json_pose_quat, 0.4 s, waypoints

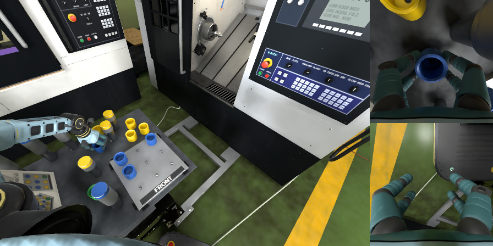R 87 -234 509, 0 0 -100, 0 100 0, 63, tips 19 -40 131, 19 40 131, -19 40 131, -19 -40 131. L 399 577 849, 14 5 -99, 36 -93 0, 34, tips 19 25 130, 19 -25 131, -19 -28 131, -19 27 131. Base. Head 17 49. Camera 127 25 1508, 63 19 -75, 30 -96 0
{"right": {"position": [0.087, -0.234, 0.509], "rotation": [0.001, 0.000, -1.000, 0.001], "gripper": 0.063, "thumb": [0.019, -0.040, 0.131], "index": [0.019, 0.040, 0.131], "middle": [-0.019, 0.040, 0.131], "ring": [-0.019, -0.040, 0.131]}, "left": {"position": [0.399, 0.577, 0.849], "rotation": [0.013, -0.980, -0.184, -0.075], "gripper": 0.034, "thumb": [0.019, 0.025, 0.130], "index": [0.019, -0.025, 0.131], "middle": [-0.019, -0.028, 0.131], "ring": [-0.019, 0.027, 0.131]}, "base": [0.000, 0.000, 0.000], "head": [0.300, 0.850]}

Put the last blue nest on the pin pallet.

{"right": {"thumb": [0.019, -0.039, 0.131]}, "left": {"position": [0.385, 0.552, 0.910], "rotation": [0.011, -0.984, -0.160, -0.074], "gripper": 0.020, "thumb": [0.019, 0.016, 0.128], "index": [0.019, -0.009, 0.126], "middle": [-0.019, -0.009, 0.125], "ring": [-0.019, 0.009, 0.125]}}
